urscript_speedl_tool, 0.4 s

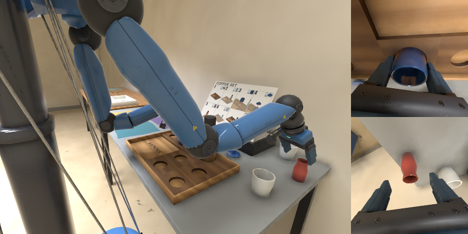R 472 312 558, 47 87 16, -31 0 95, 82. L 53 389 845, 33 94 11, -31 0 95, 69. Base. Camera 1233, 1 30 96, 100 -2 0

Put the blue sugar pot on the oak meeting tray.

speedl(in_tool([0.000, 0.000, 0.000, 0.00, 0.00, 0.00]), a=5) # right
rq_move(32) # right
speedl(in_tool([0.000, 0.000, 0.000, 0.00, 0.00, 0.00]), a=5) # left
rq_move(12) # left
set_base([0.000, 0.000, 0.000])
